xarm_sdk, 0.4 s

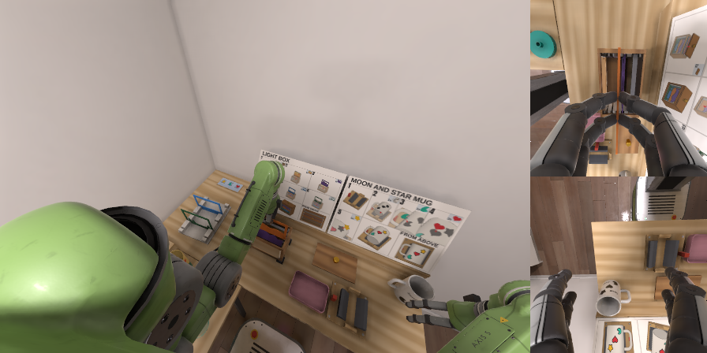R 364 -385 1044, 0 0 -100, 0 100 0, 126, tips 18 -74 147, 18 74 147, -18 74 147, -18 -74 147. L 463 194 1056, 1 0 -100, 100 -1 1, 0, tips 18 5 146, 18 -8 146, -18 -8 146, -18 5 146. Base. Head 26 45. Camera 105 35 1686, 63 31 -71, 43 -90 0
right.set_servo_cartesian([363.9, -384.9, 1043.5, 180.0, -0.1, -180.0])
right.set_gripper_position(850)
right.move_thumb(18.4, -73.8, 146.7)
right.move_index(18.4, 73.6, 146.7)
right.move_middle(-18.4, 73.6, 146.7)
right.move_ring(-18.4, -73.6, 146.7)
left.set_servo_cartesian([463.2, 193.5, 1055.9, 179.6, -0.3, 89.6])
left.set_gripper_position(0)
left.move_thumb(18.4, 5.4, 146.3)
left.move_index(18.4, -8.0, 146.4)
left.move_middle(-18.4, -8.1, 145.8)
left.move_ring(-18.4, 5.5, 146.1)
base.move(0.0, 0.0, 0.0)
head.move(25.7, 45.2)

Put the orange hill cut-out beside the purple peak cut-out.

right.set_servo_cartesian([363.8, -384.7, 1043.6, 180.0, -0.1, -180.0])
left.set_servo_cartesian([463.1, 193.7, 1048.2, 179.5, -0.3, 89.7])
left.move_thumb(18.4, -7.7, 139.6)
left.move_index(18.4, 11.9, 136.8)
left.move_middle(-18.4, 9.5, 136.7)
left.move_ring(-18.4, -12.7, 136.6)
